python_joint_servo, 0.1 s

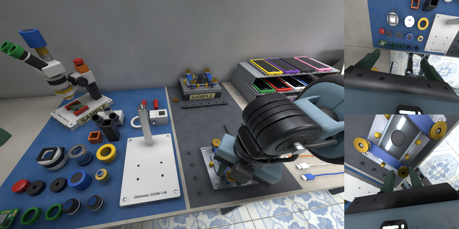R joints 128 45 -90 139 -85 89 -52, 344 -158 60, 0 0 -100, -57 -82 -1, 37. L joints 160 67 -84 126 127 -112 67, 335 300 264, 1 1 -100, 0 -100 -1, 110. Torso joints 318. Base. Camera 223 -2 413, 71 -2 -71, -3 -100 0
right.servo_j([2.239, 0.791, -1.571, 2.424, -1.481, 1.562, -0.903])
right.gripper.move(0.037)
left.servo_j([2.789, 1.164, -1.464, 2.196, 2.210, -1.958, 1.175])
left.gripper.move(0.110)
torso.move(0.318)
base.move(0.000, 0.000, 0.000)

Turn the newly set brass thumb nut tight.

right.servo_j([2.238, 0.748, -1.567, 2.437, -1.481, 1.558, -0.848])
right.gripper.move(0.036)
left.servo_j([2.787, 1.167, -1.465, 2.196, 2.209, -1.958, 1.171])
